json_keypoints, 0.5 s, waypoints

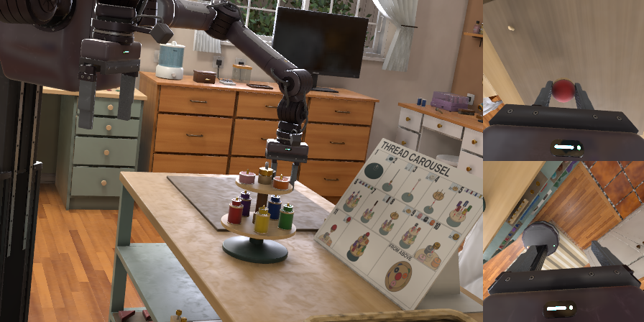R 366 -353 339, -1 0 -100, 0 -100 0, 110. L 459 482 72, 0 0 -100, -93 -38 0, 42. Base. Camera 914 -1335 542, -30 93 -22, 94 33 13
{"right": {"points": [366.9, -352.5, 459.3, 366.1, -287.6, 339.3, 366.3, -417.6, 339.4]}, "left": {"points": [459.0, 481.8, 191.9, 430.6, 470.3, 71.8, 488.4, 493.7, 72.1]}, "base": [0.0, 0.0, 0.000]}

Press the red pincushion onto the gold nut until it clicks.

{"right": {"points": [366.8, -353.3, 459.1, 366.1, -288.2, 339.2, 366.1, -418.2, 339.0]}, "left": {"points": [484.3, 307.0, 287.8, 459.8, 297.3, 167.9, 508.5, 317.0, 167.8]}}
